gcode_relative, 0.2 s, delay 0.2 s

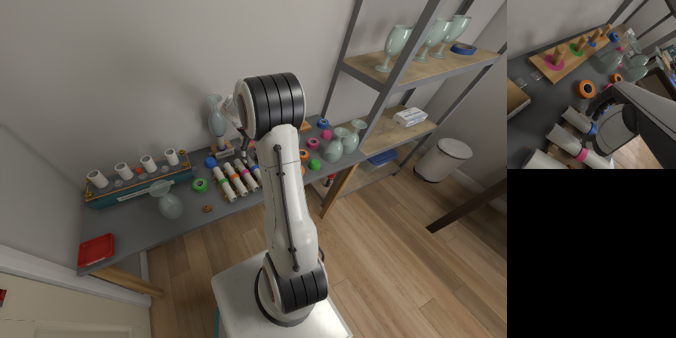R 593 -152 75, -19 25 -95, 7 -96 -26, 42, tips 21 34 177, 33 98 178, 9 98 178, -14 57 94, -30 55 84. Base. Camera 11 122 763, 58 -28 -76, -44 -90 0

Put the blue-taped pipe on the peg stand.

G91 G1 X0.0 Y0.0 Z-11.2 A0.0 B0.0 C0.0 S41.7
M100 (thumb) 0.0 2.6 0.0
M100 (index) 0.0 -1.1 0.0
M100 (middle) 0.0 -1.6 0.0
